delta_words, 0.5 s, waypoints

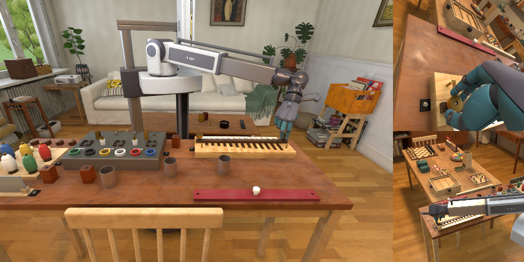R 380 357 712, 0 100 1, -57 1 -82, 24, tips 17 27 122, 25 65 123, 5 66 124, -8 29 65, -18 31 56. Base. Camera 426, 1 44 90, 100 -2 0

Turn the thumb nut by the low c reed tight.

R left 1 away 2 ccw 64 open 11t499496501i499507499m501507499r499503510l500500510 B500500500
